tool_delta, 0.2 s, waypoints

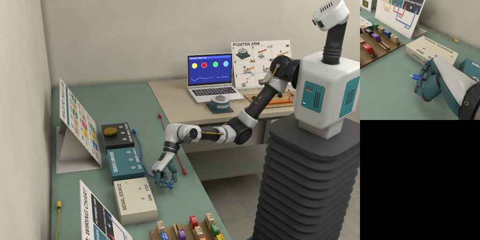R -11 944 1241, 27 89 -37, -81 0 -58, 2, tips 18 34 106, 19 58 108, 6 44 64, -10 41 57, -21 40 52. Base. Camera 977, 2 46 89, 100 -4 0

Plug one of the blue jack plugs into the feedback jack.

R478496456500475502498t501505497i501494497m500501499r500500500l500501499 B500500500
